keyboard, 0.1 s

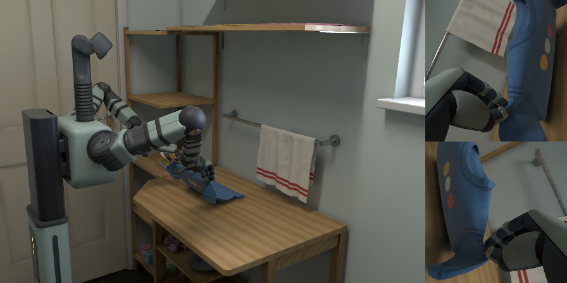R -10 590 1633, 34 91 22, 24 -31 92, 0, tips 13 38 102, 17 49 105, 4 46 105, -11 43 102. L -165 586 1859, 34 91 24, -94 33 10, 0, tips 13 -35 103, 16 -47 106, 3 -45 105, -11 -40 102. Base. Camera 726, 0 25 97, 100 -1 0

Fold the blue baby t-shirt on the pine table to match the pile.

R> a6 f6 s4 L> a6 f6 s4
